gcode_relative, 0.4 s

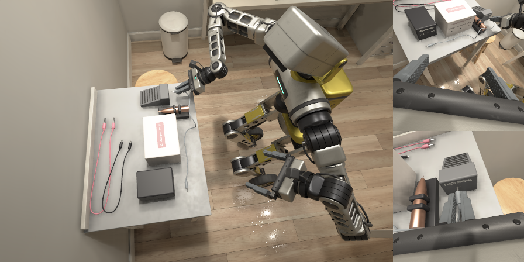R 466 -171 62, 83 -2 -55, -3 -100 0, 11. L 271 284 239, 57 -55 -61, -68 -73 2, 110. Base. Camera 513 424 903, -10 -41 -91, -98 17 3

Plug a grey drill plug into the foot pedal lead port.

T1 G91 G1 X1.5 Y-2.7 Z-17.6 A0.2 B0.1 C-0.4 S0.0
